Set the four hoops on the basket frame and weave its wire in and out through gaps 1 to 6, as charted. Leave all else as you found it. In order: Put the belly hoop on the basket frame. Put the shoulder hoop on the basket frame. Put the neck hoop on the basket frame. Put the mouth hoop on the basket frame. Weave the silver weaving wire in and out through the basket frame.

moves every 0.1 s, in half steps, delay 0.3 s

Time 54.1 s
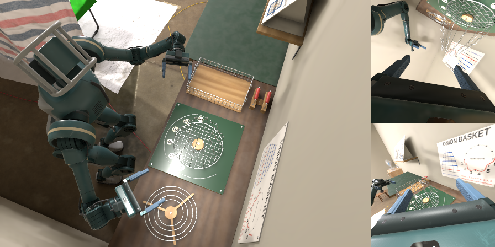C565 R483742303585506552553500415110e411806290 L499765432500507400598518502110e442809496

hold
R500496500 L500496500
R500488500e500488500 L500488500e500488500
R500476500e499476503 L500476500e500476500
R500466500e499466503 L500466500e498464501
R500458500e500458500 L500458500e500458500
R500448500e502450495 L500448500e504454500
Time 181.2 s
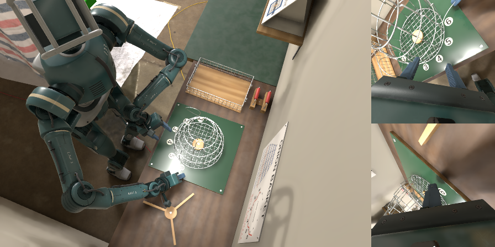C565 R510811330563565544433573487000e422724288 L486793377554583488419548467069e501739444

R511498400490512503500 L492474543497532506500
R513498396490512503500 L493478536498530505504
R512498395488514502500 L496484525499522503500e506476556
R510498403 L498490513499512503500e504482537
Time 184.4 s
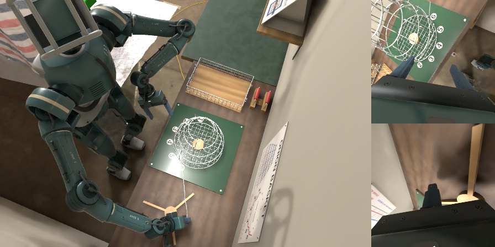C565 R518812285562574526426566488000e426726290 L483784392539586466409541500090e507730470

R501498456493508499500e494512497
R500498447
R500498438492510498500
R501496431489514497500
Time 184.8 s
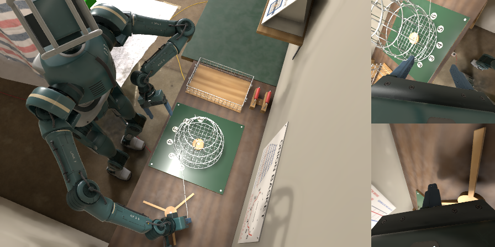C565 R518812284562574526426566487000e426727290 L483783393539586466409541500090e507730470

R501496424487514498500
R500496418487514498500
R500496413487516498500
R500496413486516496500
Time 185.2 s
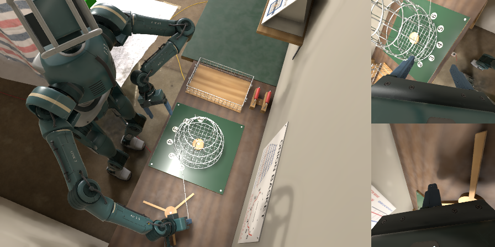C565 R519812283561575526426566488000e426729291 L483783393539585466409541500090e507730470

R499494411486516496500
R498494414486516496500
R500494413485516497500
R498496414486516499500
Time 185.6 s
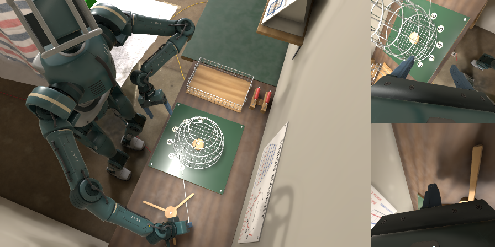C565 R519812278562575523425565488000e428731292 L483783393539585465409541500090e507730470

R497496417487516498500
R496494418486516496500
R497494424
R496494427487514498500
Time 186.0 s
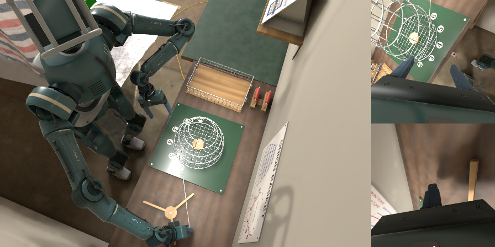C565 R520811274562576520425565488000e429732293 L483783393539585466409541500090e507730470

hold
R496496440
R496494443489512497500
R496494443
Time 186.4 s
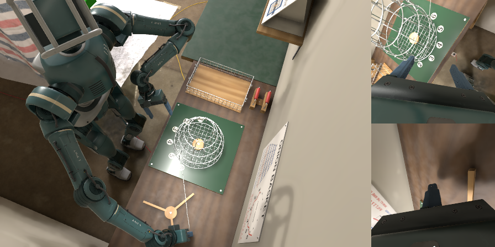C565 R520811270563576517425565488000e430733293 L483783393539585466409541500090e507730470

hold
R496496443489512497500
R496496438486514496500
R497494433484518495500
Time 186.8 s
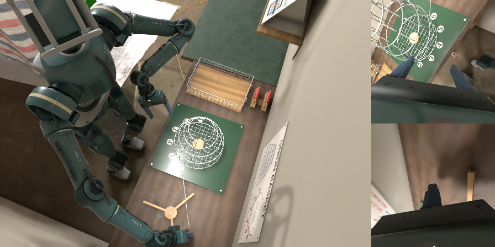C565 R520811269563576517425565488000e430733293 L483783393539585466409541500090e507730470

R498494426482520496500
R496494422482520496500
R496494422482518496500
R495492421482518496500
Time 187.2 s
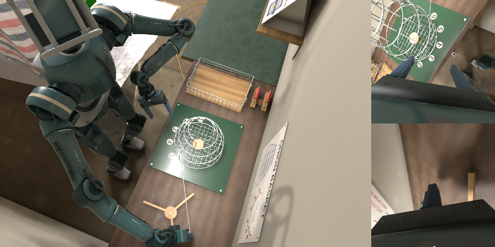C565 R521811269564576513425565488000e429732293 L483783393539585466409541500090e507730470

R496492422482518496500
hold
hold
R494498439488514495500
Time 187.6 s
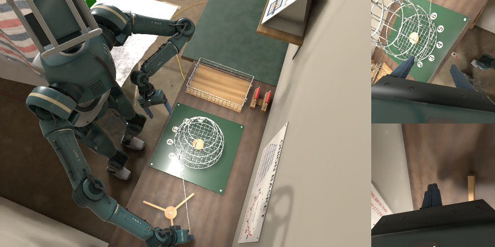C565 R521812267564577507424564488000e429731293 L483783393539585465409541500090e507730470

R492504452491512496500
R490508466492510498500
R493510479494508497500
R494510490496504497500
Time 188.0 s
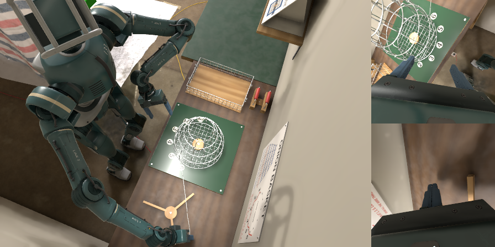C565 R521812267565576506425565489000e428731292 L483783393539585466409541500090e507730470

R494510497497502499514
R496506497
hold
hold
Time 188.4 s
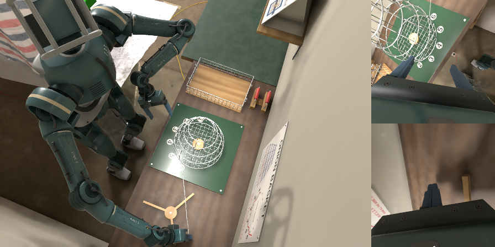C565 R519814267565575505425565489004e426730291 L483784392539586466409541500090e507730470

R499498503500500500503
R491488500
R481476499500500500510
R478462510505500497500
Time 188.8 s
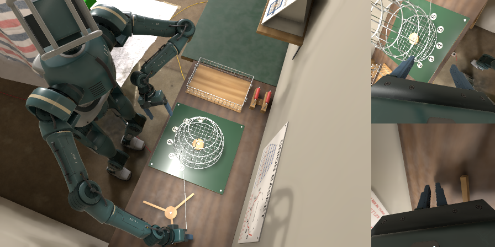C565 R519815267565575504425565489017e426730291 L483784392539586466409541500090e507730470

R478452522509496495529
R485440538516492491500
R491430553523490487540
R494424558524488486534
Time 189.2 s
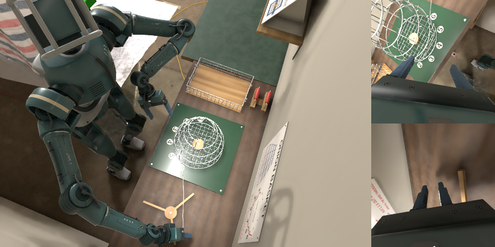C565 R515808268567574505426567490031e422724288 L483784392539586466409541500090e507730470

R494426556523488487536
R497444543517490490500
R498462529512492493500
R499482514507496496500
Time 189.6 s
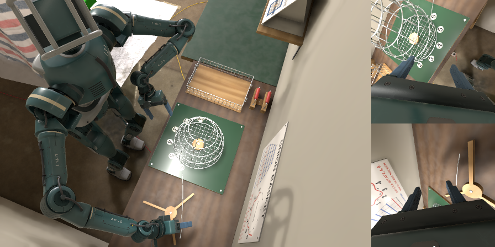C565 R512792279572566522433574495067e411718284 L483784392539586466409541500090e507730470

hold
hold
R500500500
hold
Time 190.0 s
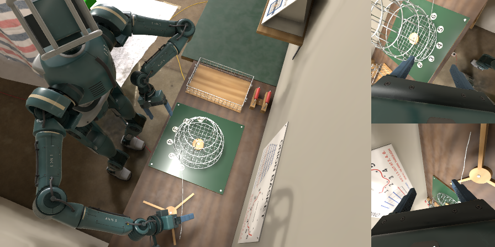C565 R512785285573561530436577498090e405716283 L483784392539586466409541500090e507730470

hold
hold
hold
hold
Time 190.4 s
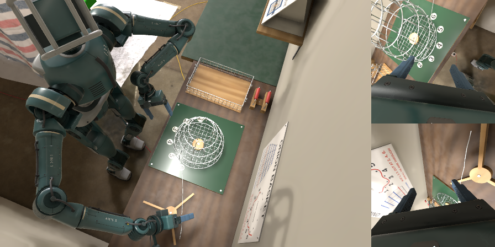C565 R512785285573561530436577498090e405716283 L483784392539586466409541500090e507730470

hold
hold
hold
hold
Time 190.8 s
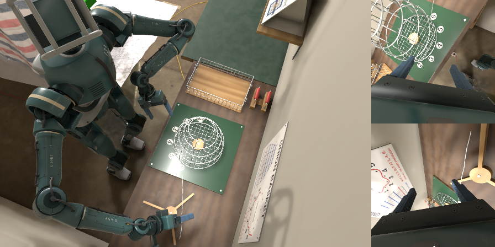C565 R512785285573561530436577498090e405716283 L483784392539586466409541500090e507730470

done
